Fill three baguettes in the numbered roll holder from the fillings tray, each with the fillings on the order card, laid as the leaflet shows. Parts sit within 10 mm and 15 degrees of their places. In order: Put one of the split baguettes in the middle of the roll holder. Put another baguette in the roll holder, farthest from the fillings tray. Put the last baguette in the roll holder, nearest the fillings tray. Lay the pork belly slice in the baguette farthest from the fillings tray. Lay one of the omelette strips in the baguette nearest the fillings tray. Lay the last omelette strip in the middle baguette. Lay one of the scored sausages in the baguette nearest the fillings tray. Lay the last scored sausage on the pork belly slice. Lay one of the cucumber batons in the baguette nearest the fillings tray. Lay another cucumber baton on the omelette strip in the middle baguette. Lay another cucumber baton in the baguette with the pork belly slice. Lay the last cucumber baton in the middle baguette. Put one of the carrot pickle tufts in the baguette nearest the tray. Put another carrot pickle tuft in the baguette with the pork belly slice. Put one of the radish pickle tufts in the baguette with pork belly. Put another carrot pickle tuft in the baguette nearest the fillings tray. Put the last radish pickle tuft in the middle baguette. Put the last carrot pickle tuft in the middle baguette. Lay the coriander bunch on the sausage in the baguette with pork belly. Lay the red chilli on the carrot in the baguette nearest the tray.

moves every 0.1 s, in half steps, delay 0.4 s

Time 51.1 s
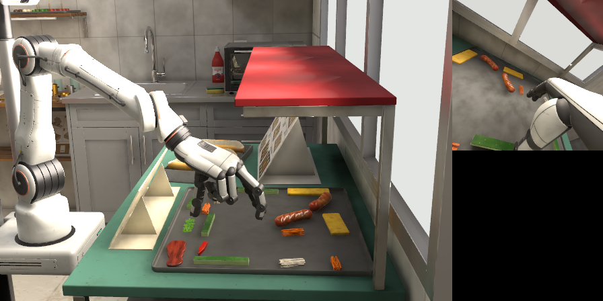C515 R496619539514599501595487472137t521484675i534648677m509649678r486557594l470555585e377532601

R499502478498494498500i500508498
R498500492i500501500
hold
hold
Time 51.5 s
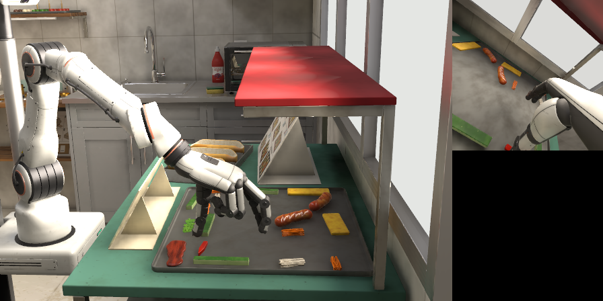C515 R498622523514599500599486490134t521490677i534644678m509645678r486557594l470555585e385536591

hold
hold
hold
hold
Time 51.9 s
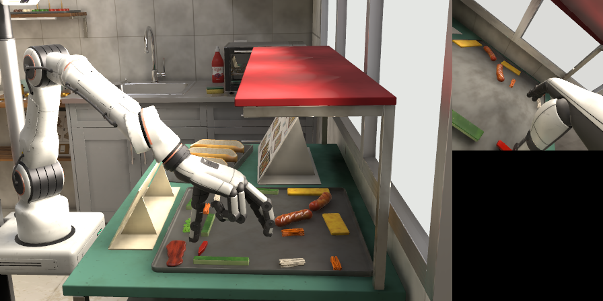C515 R498622521514599499599486492137t521485675i534648677m509649678r486557594l470555585e385536590

Ri499500500m500498500
Ri496500500m498476498
R500498500500498500500i492500500m497439481
Ri490500499m499422447
R498498500i492500499m502445437
Rm502476456
hold
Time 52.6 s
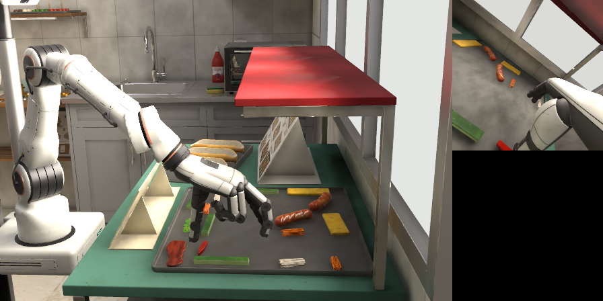C515 R498622521514599499599486492128t521485675i529648677m507618674r486557594l470555585e385536590

Rm500498491
hold
hold
hold
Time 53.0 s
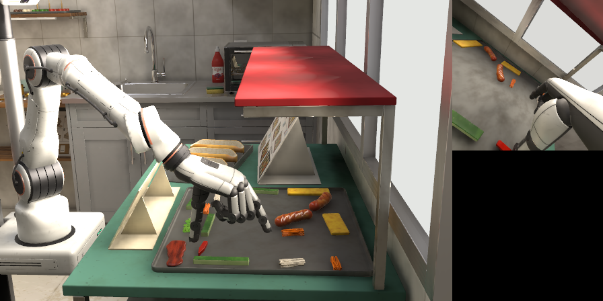C515 R498622521514599499599486492099t521485675i522648676m508562612r486557594l470555585e385536590

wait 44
R499512506
R500524510500502500500
R506524509
R513516503
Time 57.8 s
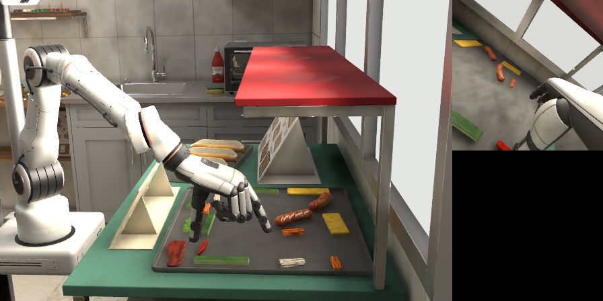C515 R498622521514599499599486492099t521485675i522648676m508561606r486557594l470555585e385536590

R523508501
R529500500
R531496499
R530498497
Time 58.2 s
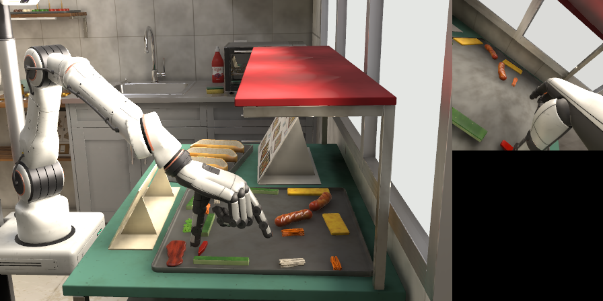C515 R498626522514599499599486491099t521485675i522648676m508561606r486557594l470555585e386536589

R532498497
R533498499498500498500
R527498500
R520496500
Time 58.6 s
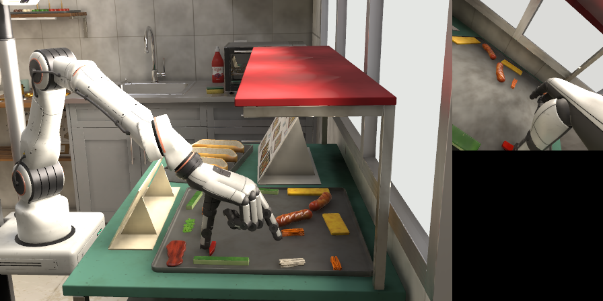C515 R505627522514599500599486491099t521484675i522648676m508561606r486557594l470555585e391539587

R508486500
R494476501t500507501i500490502
R482476500t500513501i500485502
R469482499500498498500t500515501i500489501
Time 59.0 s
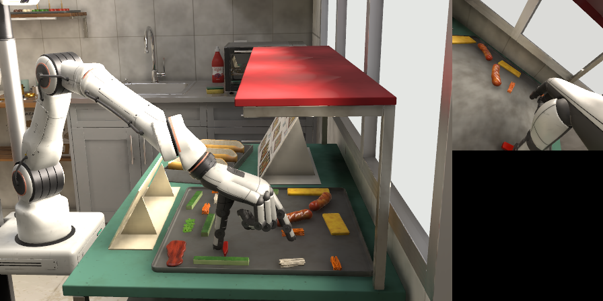C515 R512627521514599499599486492099t521484675i522648676m508561606r486557594l470555585e395541585

R450486497t500506500i500494500
R431486495500496500500t500502500i500499500
R419484493502494500500t500504501i500494501m500500499r500500499l500500499
R410484493502492500500t500503500i500498500m500501500r499500500l500501500
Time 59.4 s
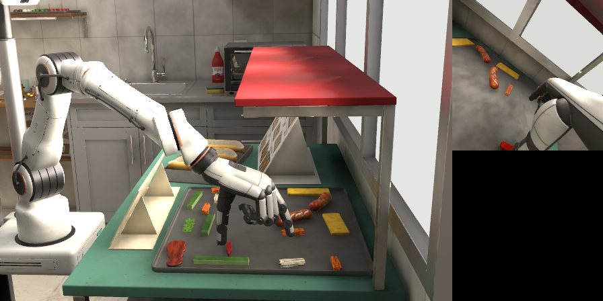C515 R511624521514599499599486492087t521492676i522639678m508561606r486557594l470555585e394540586

R417490494502492498500t500503500i500497500m500500499l500500499
R432498497502494498500t500506500i500495500m500500497r500501497l500500498
R450506497502494500500t500499500i500501500m500500501r501500500l500499500
R469506499t500498500r500500501
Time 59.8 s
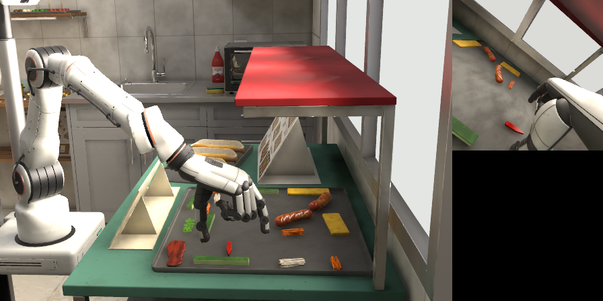C515 R498621520516599499599484495076t521500677i522632678m508561605r486557594l470555585e385536589

R485504499500498502500m500500502l501500502
R494500501
hold
hold
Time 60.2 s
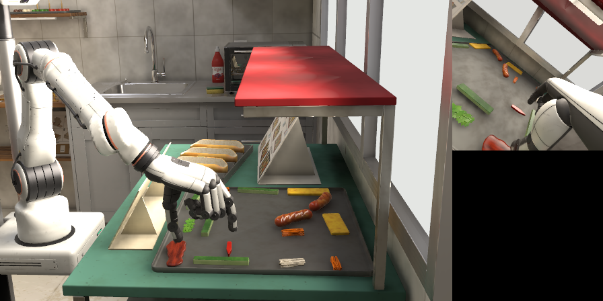C515 R482620519519598500598481500070t521504677i522629678m508562605r486557592l469555584e378533592

R498512500
R498524498
R498526498
R500518500
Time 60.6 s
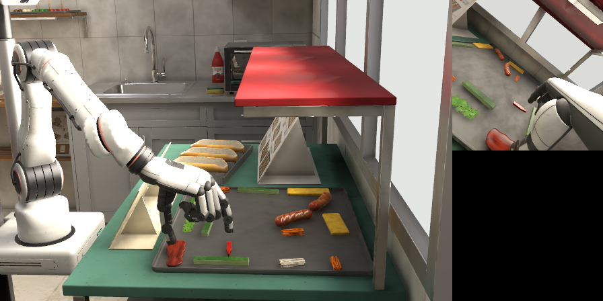C515 R481621519518598500598482500073t521502677i522631678m508562606r486557594l470555585e377533592

R498510502
R498508502500500500500
hold
hold
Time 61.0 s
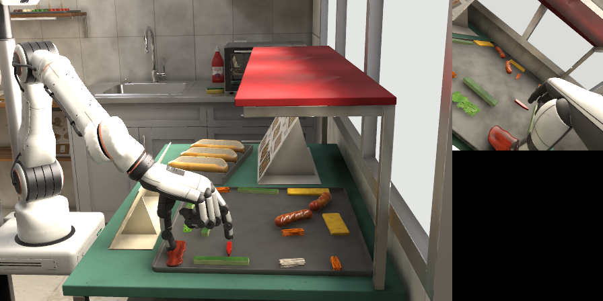C515 R481625519518598500598482500073t521502677i522631678m508562606r486557594l470555585e378534591

R508504500
R516504500
R520504500t500501500
R522502499t500503500
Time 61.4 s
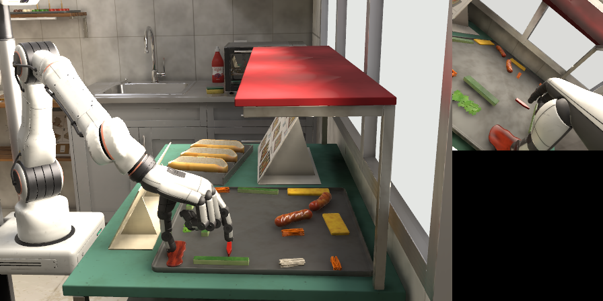C515 R481625519516599500599484500073t521502677i522631678m508562606r486557594l470555585e379534591

R522502499t500504500
R522504499t500505500
R520502500
R518500500t500505501
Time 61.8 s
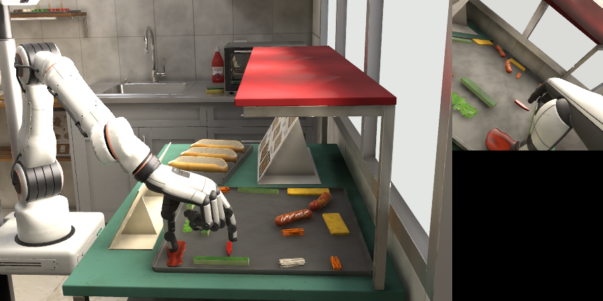C515 R484625518516599500599484500077t521498676i522631678m508562606r486557594l470555585e381535589

R509492502502500500500
R497484503503500503500t500507501i500498500
R480482502504500507500t500509500i500492500
R466488505506502509500t500510500i500488500
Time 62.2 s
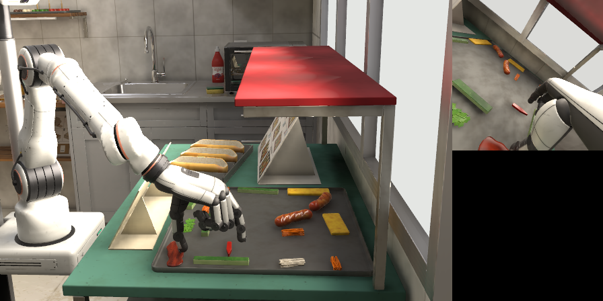C515 R489625518516599500599484500074t522501676i522631678m508562606r486557594l470555585e383536588

R453494508507504513500t500509500i500489500
R446498508508504517500t500509499i500489497
R456502506507504515500t500509495i500488490
R470504505507504511500t500509489i501488483
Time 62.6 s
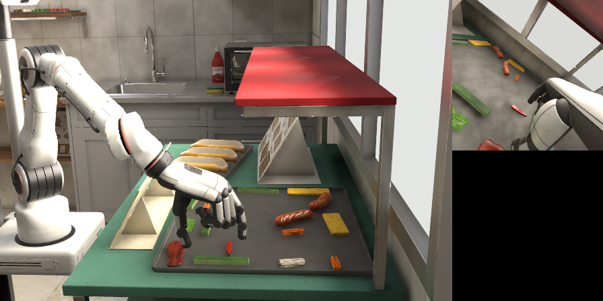C515 R488623518513599502599487500066t522508677i522628678m508562606r486557594l470555585e383536588

R484504503504502507500t501509483i501492485
Rt500505488
Rt500504491i500498495
R498498502t501504496i501497497
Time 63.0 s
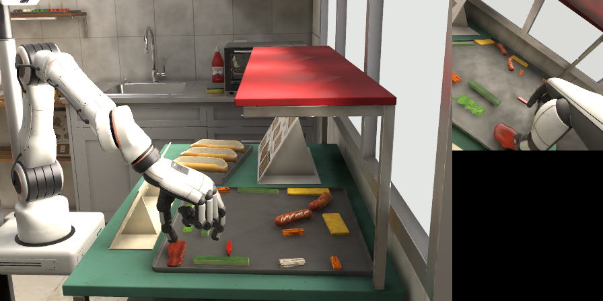C515 R477623520503600508600497496044t522521675i522611674m508562606r486557594l470555585e380535590

R498498502t501502495i501499498
Rt503500497i500500499
R500498500t499497504i499504506
R505492495498496498500t498493514i498509516
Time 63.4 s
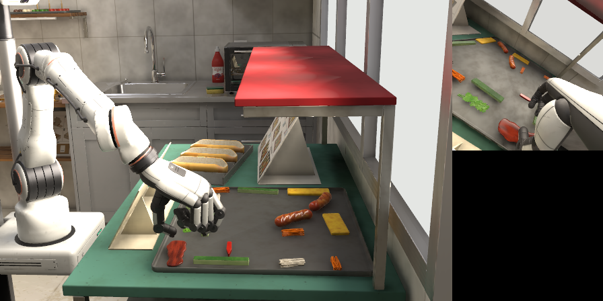C515 R475624520500600509600500495030t523530658i523602658m508562606r486557594l470555585e380535590

R511488487493492495500t497490519i498513520
R520488479490490492500t502483515i500511512
R527492474490488490500t501483508i500515505
R522498479492490490500t500484502i500517501
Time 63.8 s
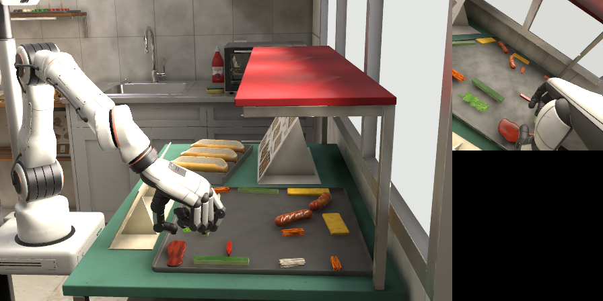C515 R475623520500600509600500496032t524530658i523604661m508562606r486557594l470555585e380535589

R513502485494494491500t502483500i500517501
R505500493t503481500i500513501
Rt498483499i500512500
Rt496489498i500511498
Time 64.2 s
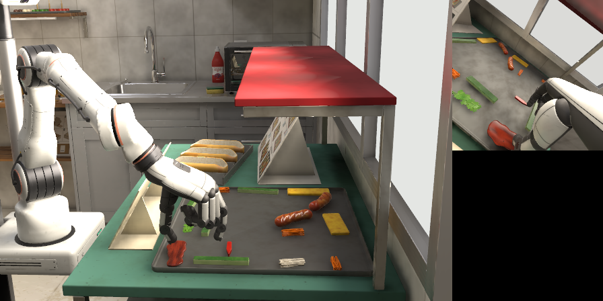C515 R481622515505600502600495504061t524510677i521622678m508562606r486557594l470555585e383536586

Ri500508498
Rt499497499
hold
hold
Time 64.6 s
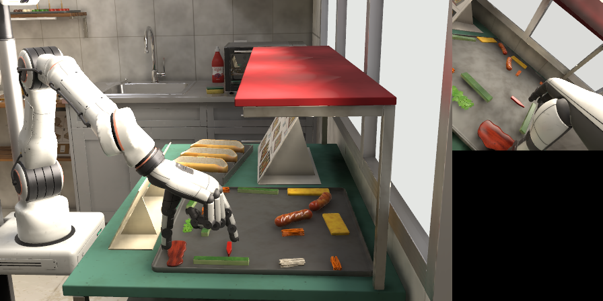C515 R482622513508600501599492506091t525489677i521641678m508562606r486557594l470555585e383537585

hold
hold
hold
hold
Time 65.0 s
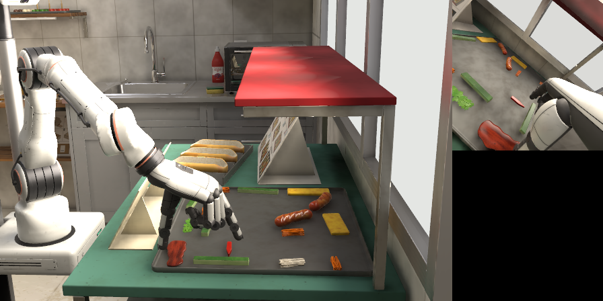C515 R482622513508600501599492506100t521484675i521649676m508562606r486557594l470555585e383537585

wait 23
R497510503
R497520503
R497522503
R498516500
R500510500
R500508502
R504504501
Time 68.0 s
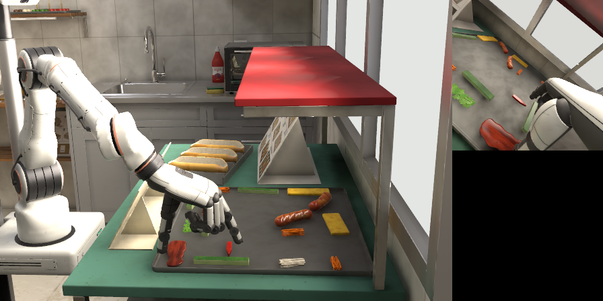C515 R482626514508600501599492506100t521484675i521649676m508562606r486557594l470555585e383537585

R511504502
R516504500
R520502500t500503501
R518502500
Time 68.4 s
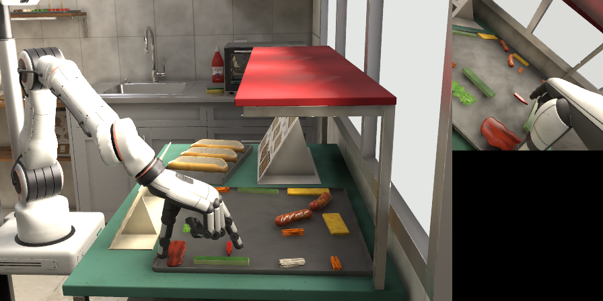C515 R482628513508600501600492506101t521483675i521649676m508562606r486557594l470555585e384537584

R516502500t500504501
R507500505t501505501
R494500511t501504501
R484500520t501504501
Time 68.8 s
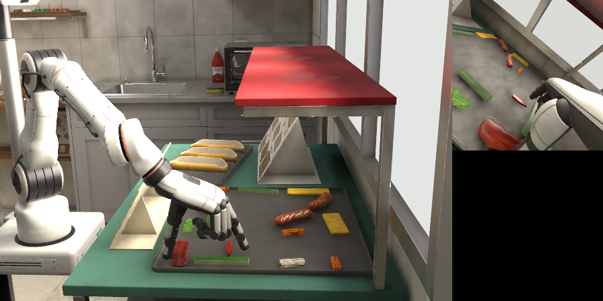C515 R486628513507600501600493506102t521482674i521649676m508562606r486557594l470555585e386538583

R481500527
R482498531t501500500
R488496531t500498500
R493498526
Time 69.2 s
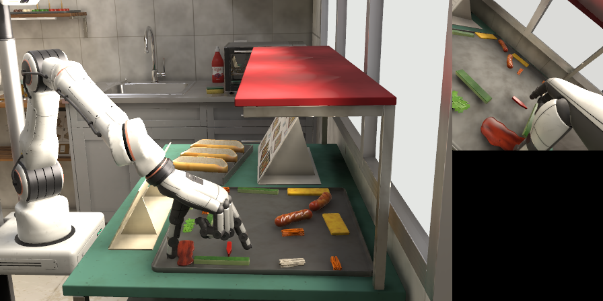C515 R486628515507600501600493506099t521485675i521649676m508562606r486557594l470555585e386538583

R500500520
R509500512
R515498505
R516498500
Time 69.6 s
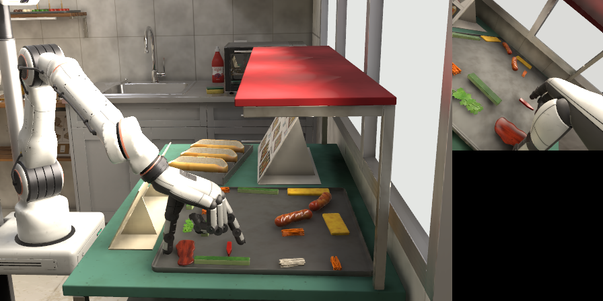C515 R483628521508600500599492506099t521485675i521649676m508562606r486557594l470555585e382535589

R516498498
R515500501
R513498501
R504486499502500500500
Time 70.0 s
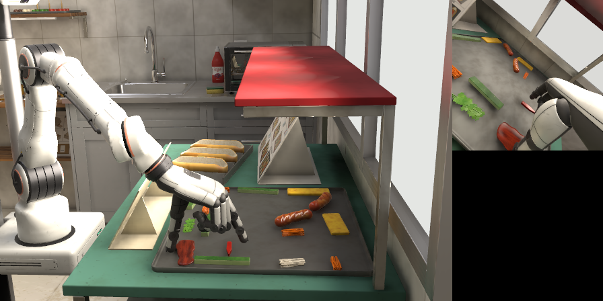C515 R486628523508600500599492506099t521485675i521649676m508562606r486557594l470555585e383536589

R494478499503500503500t500503501i500491502
R479478498505498505500t500508501i500485502
R467482497505496505500t500512501i500483501
R456486493506496507500t500511500i500488500
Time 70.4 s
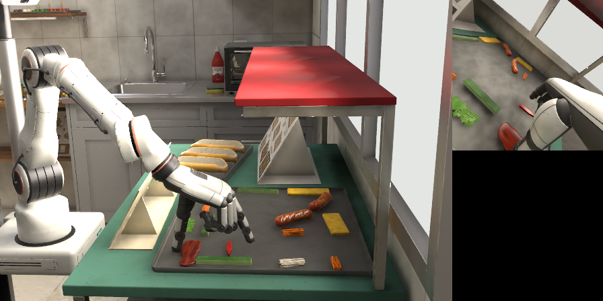C515 R489627523508600501600492506099t521485675i521649676m508562606r486557594l470555585e385536588

R449488493508496508500t500511500i500489500
R458494495508496507500t500512500i500487500
R470500496506498507500t500513500i500488500
R485500499t500512500i500488494
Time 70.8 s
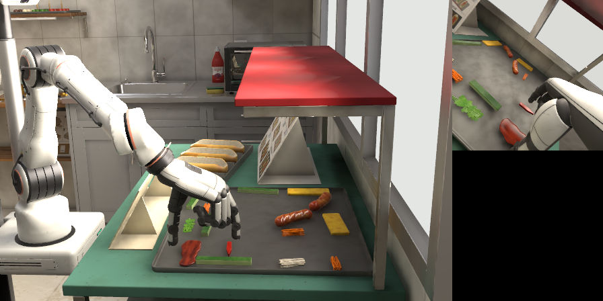C515 R482624522504600505600496508078t522497677i521629678m508562606r486557594l470555585e383536588

Rt499511500i500488486
R498498502t500509498i502488480
Rt500509492i500496491
Rt501511484i501497493
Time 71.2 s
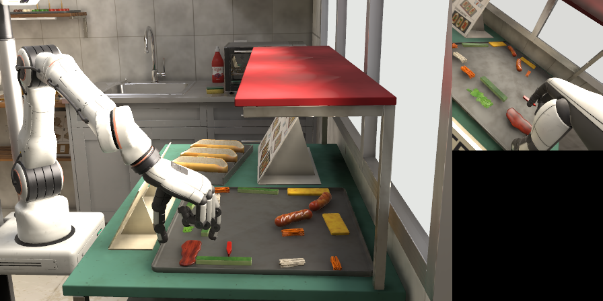C515 R475623521500600509600500509055t522512677i521613677m508562606r486557594l470555585e382536587

Rt501508485
Rt501505489
Rt500502496
Rt499502502i500498499m500500498r500500498l500500498
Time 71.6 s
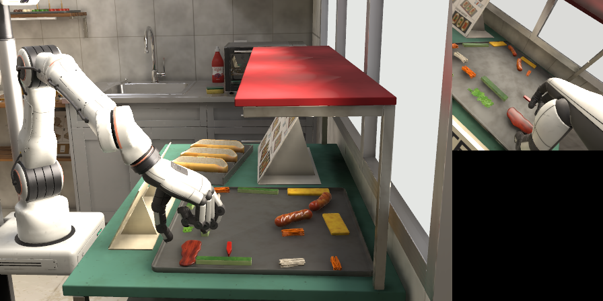C515 R475623521499600509600500509035t522526669i522603660m508562606r486557594l470555585e382536587

R498504500498502500500t500501498i500500499m501500500r501500500l500500499
R498510500498508500500i500501500r500500501
R500514502496514499500m500500501r500500501l500500501
R500518502496516499500t501500497
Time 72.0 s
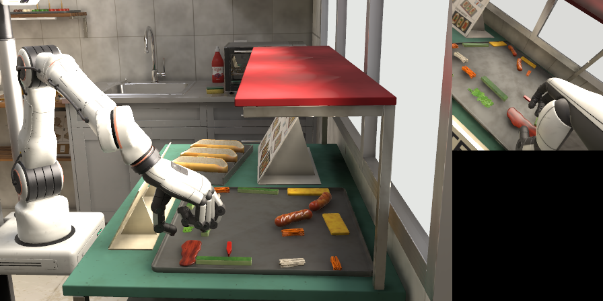C515 R475623521499600509600500509029t523531658i523601657m508562606r486557594l470555585e382536587

R501522504494518499500t500500498
R500524502494520499500t500500499l501500500
R501526504494518499500
R500528502496514499500
